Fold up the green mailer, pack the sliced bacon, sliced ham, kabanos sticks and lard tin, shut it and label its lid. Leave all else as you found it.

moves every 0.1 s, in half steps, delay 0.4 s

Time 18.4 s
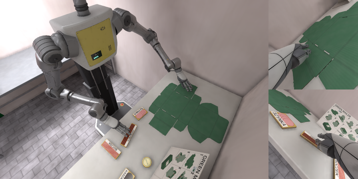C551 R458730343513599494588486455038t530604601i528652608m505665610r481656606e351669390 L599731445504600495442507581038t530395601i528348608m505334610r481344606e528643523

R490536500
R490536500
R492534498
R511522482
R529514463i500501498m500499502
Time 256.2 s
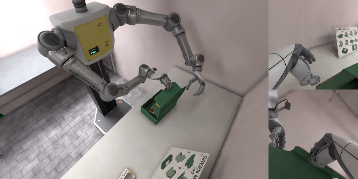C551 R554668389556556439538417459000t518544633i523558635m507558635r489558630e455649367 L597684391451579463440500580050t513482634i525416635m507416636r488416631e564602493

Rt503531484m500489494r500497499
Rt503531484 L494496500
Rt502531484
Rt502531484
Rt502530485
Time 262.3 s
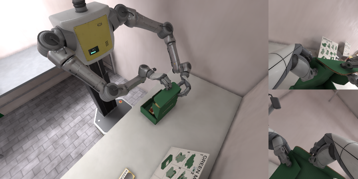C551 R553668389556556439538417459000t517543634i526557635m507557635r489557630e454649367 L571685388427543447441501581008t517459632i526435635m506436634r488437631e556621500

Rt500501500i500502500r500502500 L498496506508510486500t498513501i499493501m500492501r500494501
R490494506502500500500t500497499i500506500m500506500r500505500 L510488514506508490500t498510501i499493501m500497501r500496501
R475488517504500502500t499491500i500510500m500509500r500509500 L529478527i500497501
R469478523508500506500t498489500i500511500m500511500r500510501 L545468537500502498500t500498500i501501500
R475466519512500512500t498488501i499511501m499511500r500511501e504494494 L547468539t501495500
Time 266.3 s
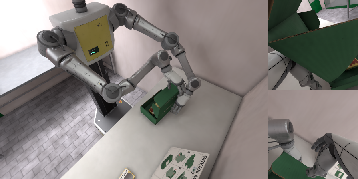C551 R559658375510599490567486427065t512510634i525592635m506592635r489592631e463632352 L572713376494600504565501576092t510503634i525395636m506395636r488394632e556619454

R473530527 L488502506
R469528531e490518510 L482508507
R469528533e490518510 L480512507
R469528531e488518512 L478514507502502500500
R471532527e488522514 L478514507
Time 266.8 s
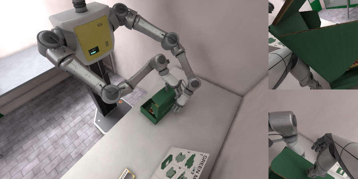C551 R556667377509599490566486426065t512510634i525592635m506592635r489592631e460637354 L571713376494600504565501576092t510503634i525395636m506395636r488394632e556619454

R473534525t500499499e488520512 L480512507
R475538523 L486508506
R477538521
R477542519t500499500
R477542519
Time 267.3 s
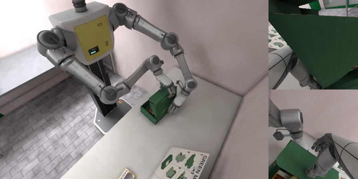C551 R549675385509599490566486427065t512511634i525592635m506592635r489592631e457642356 L567717378494600505565500576092t510503634i525395636m506395636r488394632e556620456

R481544517 Lt500492501i500505501m500502500
R484546514 Lt500484502i499509501m500505500
R486548512i500499500m500499500e492510508 Lt500502499i500499499m500500499
R488544510t500500501e498500500 Lt499503499i500497499m500500499
R490528506t500501501e502496496 Lt499498499i500499500m500501500
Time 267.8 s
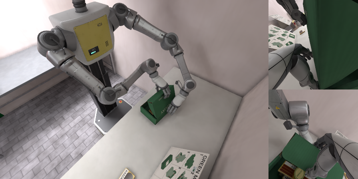C551 R544685391509599490566486426066t512510633i525592635m506592635r489592631e453648360 L566718378494600505565500576092t510503634i525395636m506395636r488394632e556621456

R494512502t500503501 Lt499504499i500497500m500499500
Rt501508500i500496500r500497500
Rt501510500m500498500r500495500 Lt499507499
R498502498500500498500t501510500 Lm500499500
R492512504490500492500t500508500i500496500r500499500 Lt500501500
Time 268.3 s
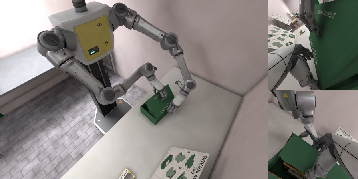C551 R541695393510599489566486426071t511506634i525593635m507593635r489592631e450650361 L566718378494600505565500576082t511496635i525398636m506397635r488394632e556621456

R486522512480500483500t500506500m500498500r500499500e502502504
R484526514475500477500t500506500e508496504
R484528514475500477500t500506500e506498510
R486528512481500481500t500506500
R488530510486500488500t500506500
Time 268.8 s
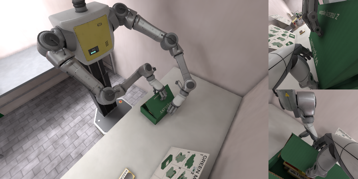C551 R540696394514598485566480427066t512509634i525591635m507592635r489590631e450651361 L566718378494600505565500576092t510503634i525395636m506395635r488394632e556621456

R488530508492500494500t500507500i499495500m500497500
R488530508t500507500
R492520506500500498500t499506499i499496500m500498500r500499500
Rt499503499i500498500m500499500 L496498500
Rt499501500i500499500
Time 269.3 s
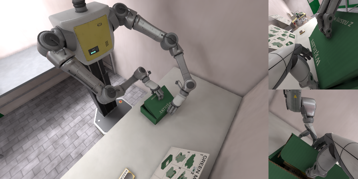C551 R538703397529590468561457433065t512510634i525591635m507591635r489589631e450652365 L566718378494600505565500576092t510503634i525395636m506395635r488394632e556621456

R498500498t499500500m500499500
R498500498502500502500t499499500i500499500
R498498498510500510500t499499500m500500501
R498496498519500519500t499499500e505490482
R498494500523500521500t499499500i500500501e513480472
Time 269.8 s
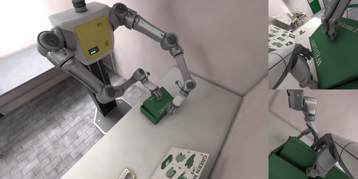C551 R537707398530590467560455433063t512512634i525590635m507591635r489589631e449654367 L566718378494600505565500576092t510503634i525395636m506395635r488394632e556621456

R498492500525500521500m500499499e519474471
R496496504523500521500e513480478
R492502508521500519500i500501499r500504500
R490510510514500512500m500498500e502496496
R488518510508500508500m500497500e506494498
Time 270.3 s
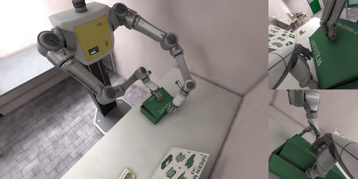C551 R536706399519596479564471429066t512509634i525591636m507593636r489588631e450652364 L566718378494600505565500576092t510503634i525395636m506395635r488394632e556621456

R490522510e508492500
R490522508m500496500e508494500
R494518504e508492500
R496514502e508490498
Rm499497500e506492498
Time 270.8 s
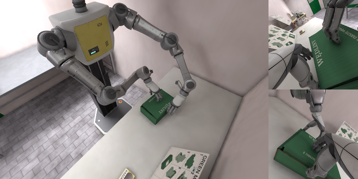C551 R534709401507599492567489426067t512510634i525592635m507594635r489592631e452650361 L566718378494600505565500576092t510503634i525395636m506395635r488394632e556621456

R496506502m500497501
hold
Ri500499501
hold
hold
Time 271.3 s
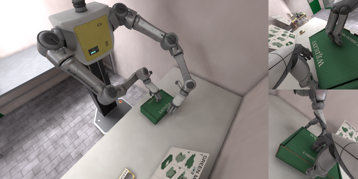C551 R534712402508599491567488426066t512510634i525592635m506592634r489592631e454648361 L566718378494600505565500576092t510503634i525395636m506395635r488394632e556621456

R496472500m500497501 L508474498
R494440498i500499500 L518452499500498500500
R478424487500498498500m500500501e499480460 L524440513498490498500
R453434475494496494500m500502500e486484446 L519446529498484498500
R425458462490496490500e464496435 L517454547498474496500
R405482451488494488500i500501500e446504430 L512466556498468496500
R398494445486494488500e434504428 L512472562498466496500
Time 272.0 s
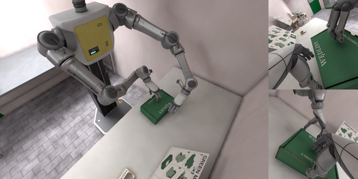C551 R533706402507599492567489426065t512510634i525591636m506589636r489592631e454647359 L568713378494600505565500576092t510503634i525395636m506395635r488394632e558618457

R396498445486494488500e432502432 L512476562498466498500
R396498445484494488500e432498436 L512476562498466498500
R402498447486494490500e436494442 L512476562498466498500
R435498466490496494500e459494463 L514474562498466496500
L512476558498470496500
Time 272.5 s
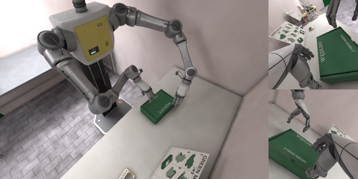C551 R515697392517597485568477431066t512510634i525592636m506591636r489592631e443646342 L573703390497600502545499589092t510503634i525395636m506395635r488394632e564606477

R496500498 L507484538500482498500
hold
L498498500500498500500
L496498496
hold
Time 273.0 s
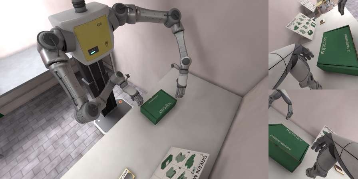C551 R497696381526594477569466436066t512510634i525592636m506591636r489592631e431645331 L577697405500600500516500599092t510503634i525395636m506395635r488394632e564596496

hold
hold
hold
R498500502 L498498500
hold
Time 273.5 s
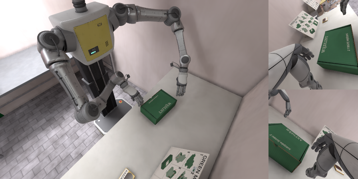C551 R497697381525594477569466436066t512510634i525592636m506591636r489592631e431645331 L578697407500600500513500599092t510503634i525395636m506395635r488394632e564595498

hold
hold
B500497500
B502490500
B503478500
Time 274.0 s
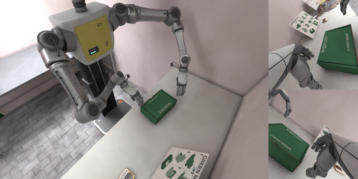C551 R497697382525594477569466436066t512510634i525592636m506591636r489592631e431645331 L578697407500600500513500599092t510503634i525395636m506395635r488394632e564595498

B505466501
B507455501
B509447501
B509440500
B509435501
B510433501
